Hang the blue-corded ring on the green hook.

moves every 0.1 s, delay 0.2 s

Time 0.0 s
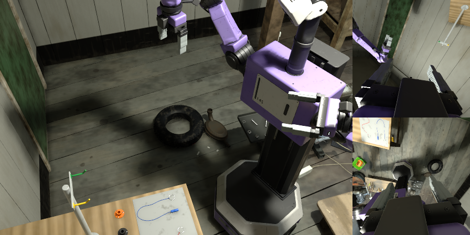C549 R493688494500600500438500578094e529677557 L572683413408515535469523408094e682734386

hold
B505500494
B518500479
B534499461
R493503498 L492502497 B546498448
B549498445
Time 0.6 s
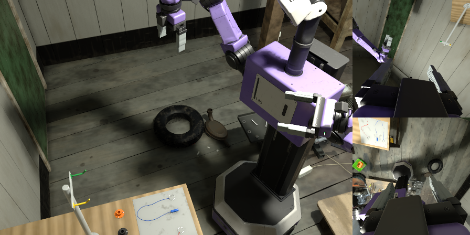C549 R491687497499600500441500580094e528677557 L567682413409514539465522409094e677734382

B543498451
B530499466
B513500486
R509496502 L511497503
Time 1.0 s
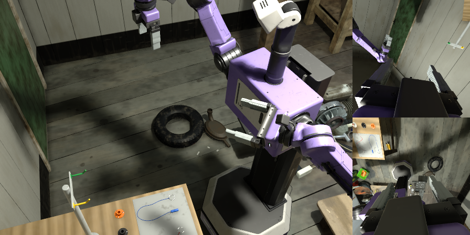C549 R472689504501600500453500589094e521677559 L533684409416515552452524416094e642733364

hold
R502499498
hold
hold
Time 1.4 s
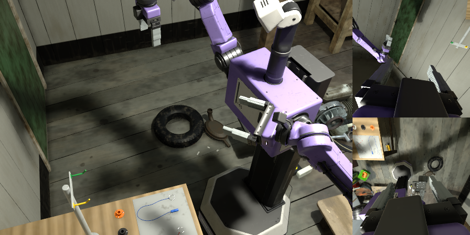C549 R474687505500600500454500589094e520677559 L535683410416514553451523416094e636734361

hold
hold
hold
hold
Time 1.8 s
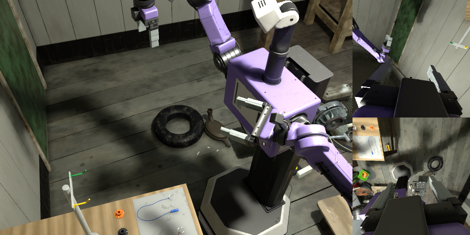C549 R472688505500600500454500589094e520677559 L534683410416515553451523416094e636734361

hold
hold
hold
L501501500500500500496
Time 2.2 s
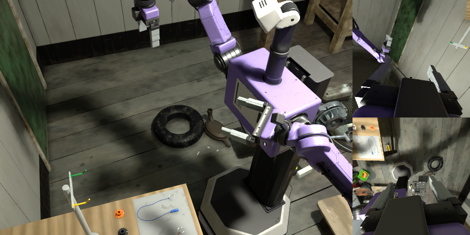C549 R473688505500600500454500589094e520677559 L534683410416515553451523416094e636734361

L497507501499499499500
L492516502499498497495
L484531505497497493500
L478546507496496490496
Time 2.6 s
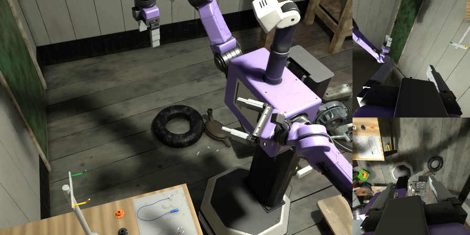C549 R473688505500600500454500589094e520677559 L534684410416515552451523416085e636734361

L474558509495494488500
L472565510494493487496
L471567510494493486500
L471568510494493486495
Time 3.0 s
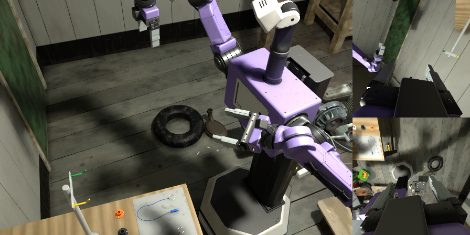C549 R473688505500600500454500589094e520677559 L527698412416526547458524412077e636734361

L471568509493493486500
L472569509493492486496
L472570508493492486500e472481494
L473570508494492486496
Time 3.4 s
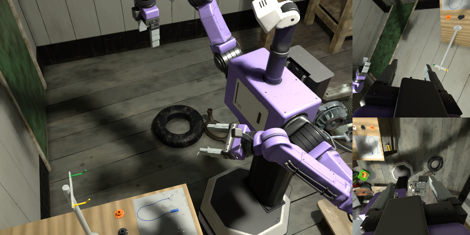C549 R473688505500600500454500589094e520677559 L517720415418542539469523408068e632730360

L473570507494492487500
L474569507494492487495
L475569507493491487500
L476569506493491487496
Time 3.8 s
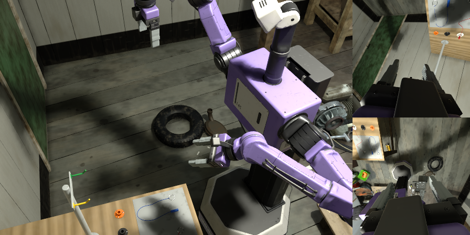C549 R473688505500600500454500589094e520677559 L508742418422556529480521404059e623724358

L476570506493491487500
L477570505493491487497
L478571504493491487500
L479571503493491487500
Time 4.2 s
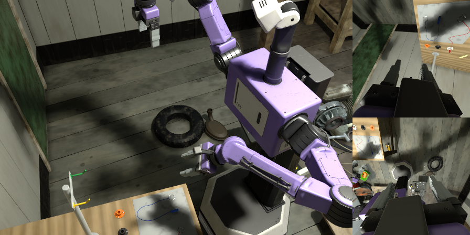C549 R473688505500600500454500589094e520677559 L501764420429569517492516402052e607716358

L481571502493491487500
L482571502493491488500
L485569501493491488500
L487565500493492489500
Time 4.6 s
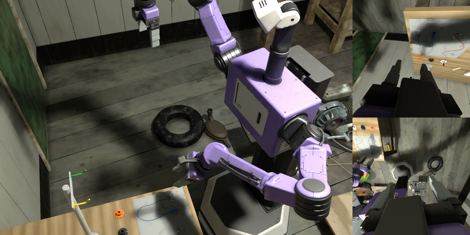C549 R473688505500600500454500589094e520677559 L494787421439579505503509400052e586714362

L490553499495494492500
L493539499496496495500
L496524499
L498513499
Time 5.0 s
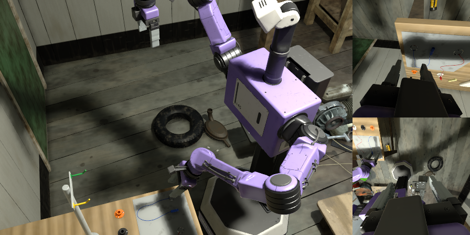C549 R473688505500600500454500589094e520677559 L490806421448586495511501401052e569718369

hold
hold
hold
L500500500
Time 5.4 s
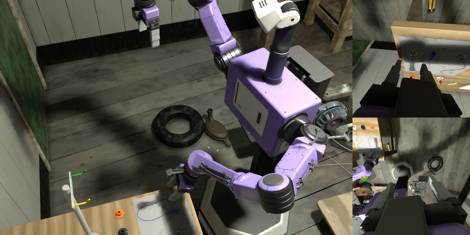C549 R473688505500600500454500589094e520677559 L489811421450586493513500401052e565721370

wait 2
L499504500500500500497
L497509500500500500496
L496516500
L496520499501500500497
L497520499
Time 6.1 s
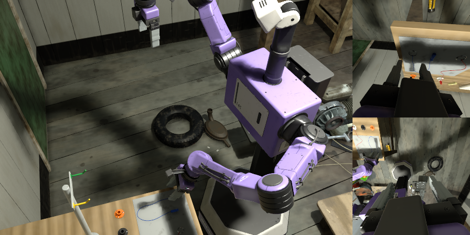C549 R473688505500600500454500589094e520677559 L489812421450586493513500401048e565722371

L498517499500500500497
L500513500500500500500
L500509500500500500497
hold
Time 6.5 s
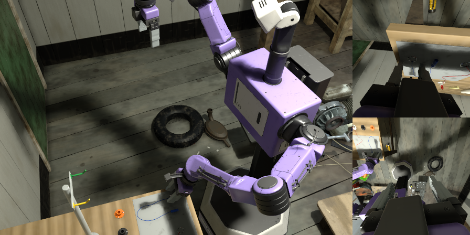C549 R473688505500600500454500589094e520677559 L488818421450586494513500401042e563726371

L500503500500500500497
hold
L500501500500500500497
hold
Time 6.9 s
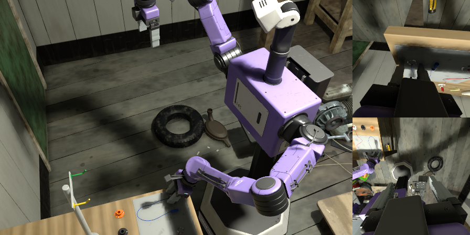C549 R473688505500600500454500589094e520677559 L488820421450586494513500401036e562727371

L500501500500500500497
hold
L500501500500500500497
hold
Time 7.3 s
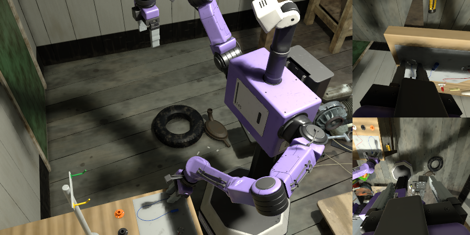C549 R473688505500600500454500589094e520677559 L488820421450586494513500401031e562727371

L500501500500500500497
hold
L500501500500500500497
hold
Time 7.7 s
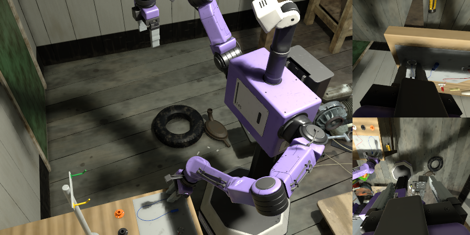C549 R473688505500600500454500589094e520677559 L488820421449586494513500401026e562727371

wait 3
L500493499
L501483498499501500500
L502466495496506500500
L504452493493513500500
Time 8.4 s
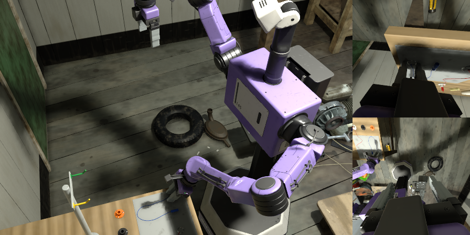C549 R473688505500600500454500589094e520677559 L488820421450586494513500401024e562727371

L505440491487522500500
L506435490482530500500
L505432489478536499500
L505431488476538499500
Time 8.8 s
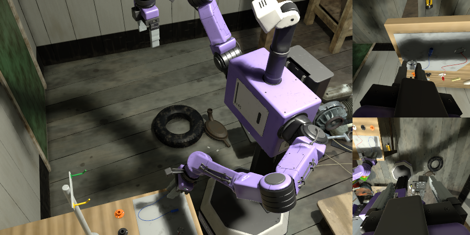C549 R473688505500600500454500589094e520677559 L489807419448585494501494400024e567718370

L504430488475539499500
L504431489474540500500
L501431488474540500500
L497430487473539500500
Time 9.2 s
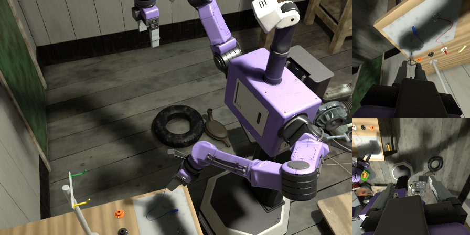C549 R473688505500600500454500589094e520677559 L490785415446584494464470412024e578703371

L491430486473539499500
L486430486473539499500
L481430485473538499500
L475430485472538500500
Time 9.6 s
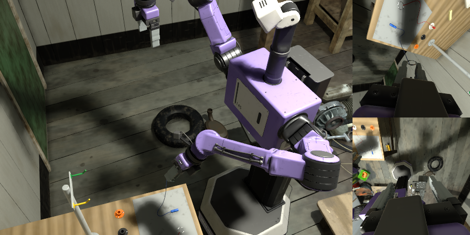C549 R473688505500600500454500589094e520677559 L490764411443582493433449447024e589694372

L469431484472538500500
L464434484471538500500
L457444484471538500500
L451456485471538500500
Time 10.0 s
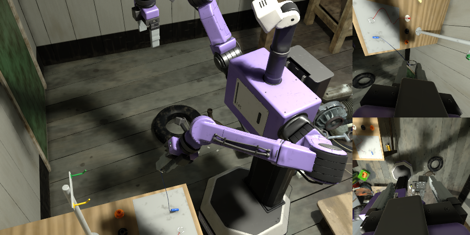C549 R473688505500600500454500589094e520677559 L482742406441580493420440495024e591690375

L444470487471537500500
L439482488470537500500
L433491488470536500500
L430496489470536501500
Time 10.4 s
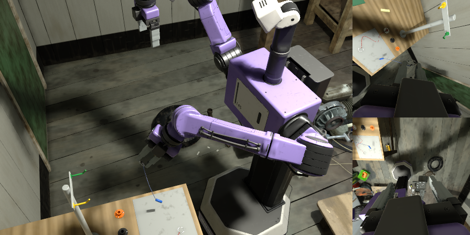C549 R473688505500600500454500589094e520677559 L468726402438578494428447545024e582689380

L436499490473532501500
L447501493476527501500
L464501495483518501500
L478501497490511501500
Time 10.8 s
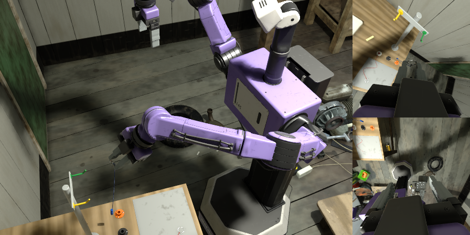C549 R473688505500600500454500589094e520677559 L447723398436577494454468583024e564695388

L489500498495505501500
hold
hold
hold
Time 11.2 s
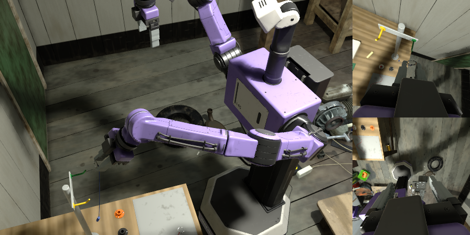C549 R473688505500600500454500589094e520677559 L437724397435576494468480593024e555700394

hold
hold
hold
hold
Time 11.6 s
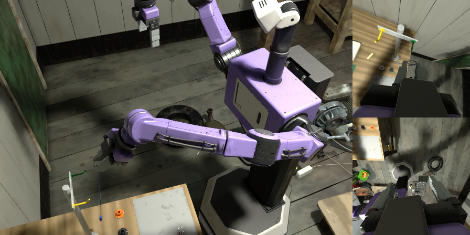C549 R473688505500600500454500589094e520677559 L437724397434575494469481593024e555700395

hold
hold
hold
hold
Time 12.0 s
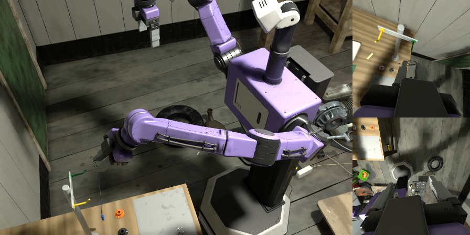C549 R473688505500600500454500589094e520677559 L437724397434575493469481593024e555700394

hold
hold
hold
hold
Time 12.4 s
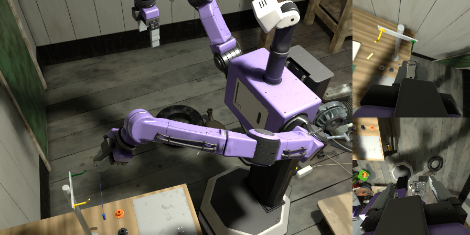C549 R473688505500600500454500589094e520677559 L437724397434575493469481593024e555700394

hold
hold
hold
hold
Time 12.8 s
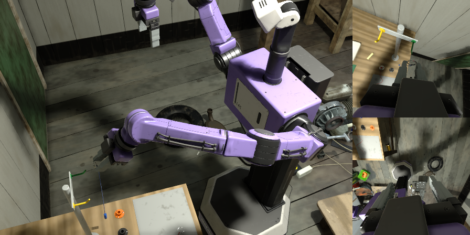C549 R473688505500600500454500589094e520677559 L437724397434575493469481593024e555700395

hold
hold
hold
hold
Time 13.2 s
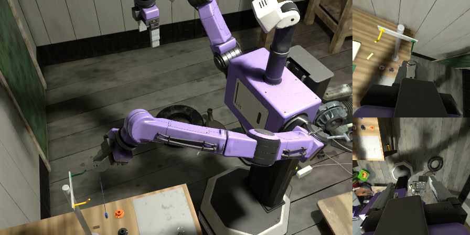C549 R473688505500600500454500589094e520677559 L437724397434575493469481593024e555700395

hold
hold
hold
hold
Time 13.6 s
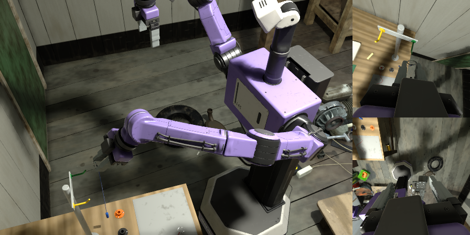C549 R473688505500600500454500589094e520677559 L437724397434575493469481593024e555700395

hold
hold
hold
hold
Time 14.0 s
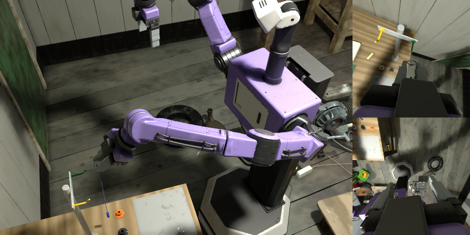C549 R473688505500600500454500589094e520677559 L437724397434575493469481593024e555700395

hold
hold
hold
hold
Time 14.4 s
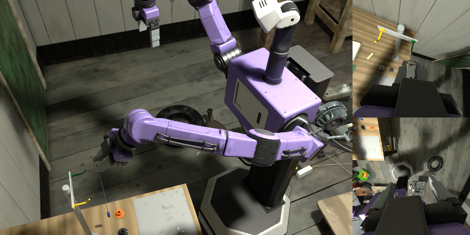C549 R473688505500600500454500589094e520677559 L437724397434575493469481593024e555700395

hold
hold
hold
hold
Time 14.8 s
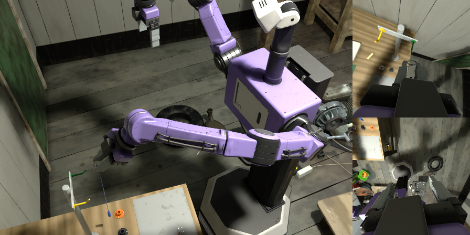C549 R473688505500600500454500589094e520677559 L437724397434575493469481593024e555700395

hold
hold
hold
hold
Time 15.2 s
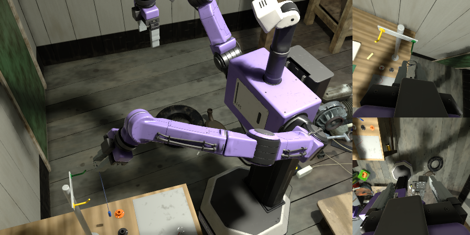C549 R473688505500600500454500589094e520677559 L437724397434575493469481593024e555700395

hold
hold
hold
L497500499500500501500
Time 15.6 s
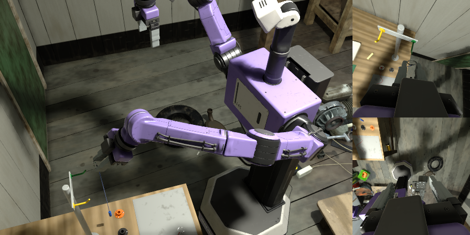C549 R473688505500600500454500589094e520677559 L437724397434575493469481593024e555700395

L493502497500500502500
L488504496499500503500
L484506495499500505500
L483508494498500506500
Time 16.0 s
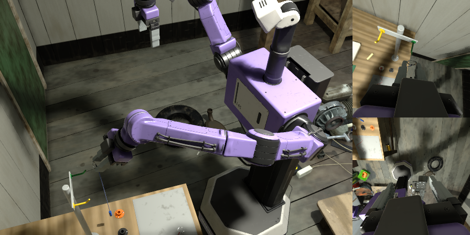C549 R473688505500600500454500589094e520677559 L436724397434575493469481593024e554700395

L482510494498500507500
L484512494498500508500
L485513495498500509500
L486513495498500509500
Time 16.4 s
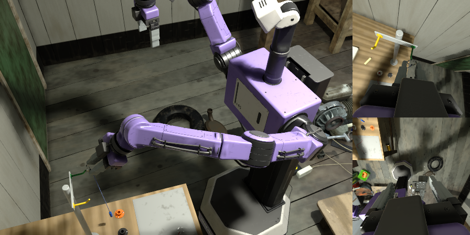C549 R473688505500600500454500589094e520677559 L431726395430571492470480593024e552703395

L486512496498500508500
L487509497498500507500
L489507498498500506500
L492504498498500505500
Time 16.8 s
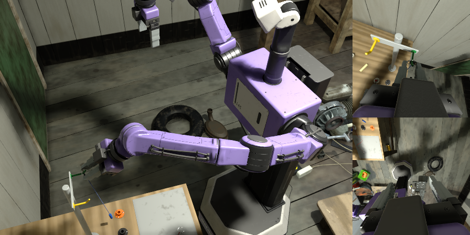C549 R473688505500600500454500589094e520677559 L426730393424564491472480594024e551706393

L495502499499500504500
L497501499
hold
hold
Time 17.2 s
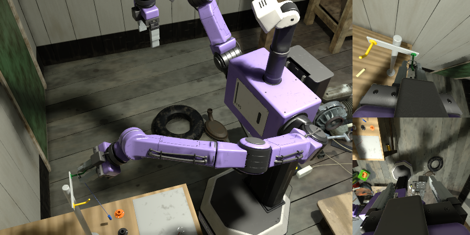C549 R473688505500600500454500589094e520677559 L423732393420559490473480594024e550708393

hold
hold
hold
hold
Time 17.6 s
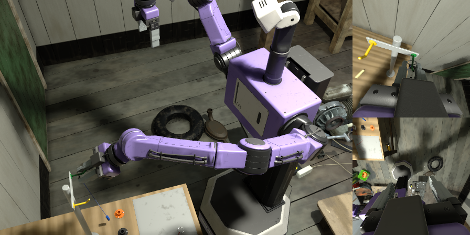C549 R473688505500600500454500589094e520677559 L423732393419558490473480594024e550708393

hold
hold
hold
hold
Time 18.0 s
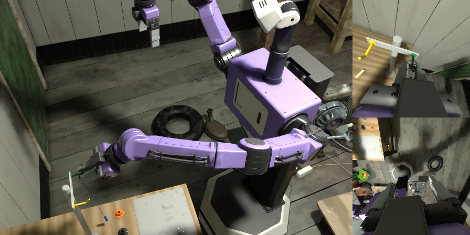C549 R473688505500600500454500589094e520677559 L423732393419558490473480594024e550708393

hold
hold
hold
hold
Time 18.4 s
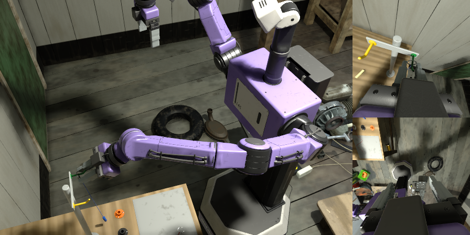C549 R473688505500600500454500589094e520677559 L423732393419558490473480594024e550708393

hold
hold
hold
hold
